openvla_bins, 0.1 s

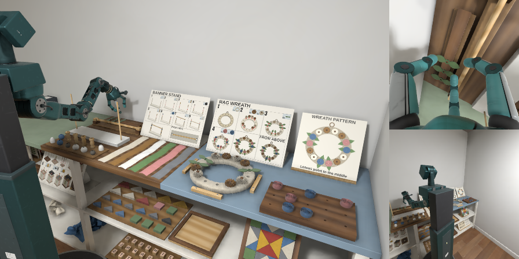R -506 -135 1775, 17 79 59, -60 56 -58, 52, tips 0 -47 153, 27 16 153, -22 12 153. Base. Camera 1535, 0 -93 -38

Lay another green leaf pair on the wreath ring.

122 137 139 130 121 122 90 128 128 128 128 128 128 128 128 128 128 128 128
